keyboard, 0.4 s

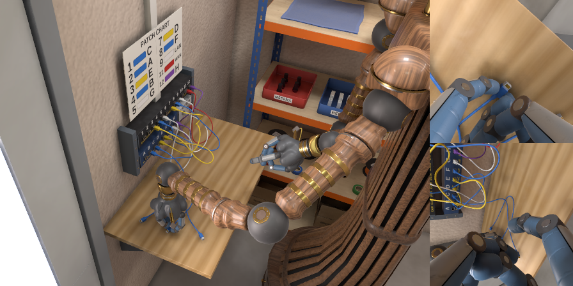R 214 1011 1059, -77 58 27, 27 68 -69, 0, tips 0 18 152, 27 0 179, 0 -24 110, -27 0 179. L -108 1235 909, -1 100 -1, -53 -1 -85, 0, tips 0 -33 116, 17 0 180, 0 8 148, -12 0 180. Base. Camera 1254, 3 66 75, 100 -5 0

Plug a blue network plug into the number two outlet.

R> thumb 0 0 -1 L> r4 s1 thumb 0 0 2 ring 2 0 -1
